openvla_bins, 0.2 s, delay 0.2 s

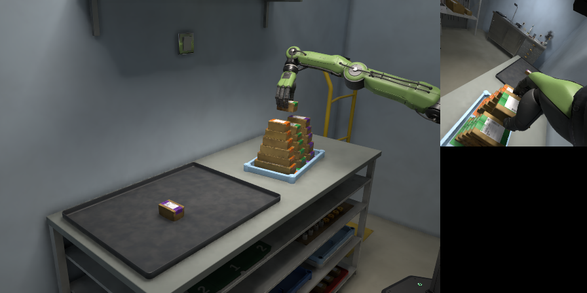R 293 -183 1670, 3 96 29, -51 26 -82, 45, tips 15 15 124, 21 75 125, 4 75 125, -12 75 122. Base. Camera 1438, 2 -94 -34

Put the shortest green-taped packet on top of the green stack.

127 128 127 128 128 128 80 128 128 128 128 128 128 128 128 128 128 128 128 129 128 129
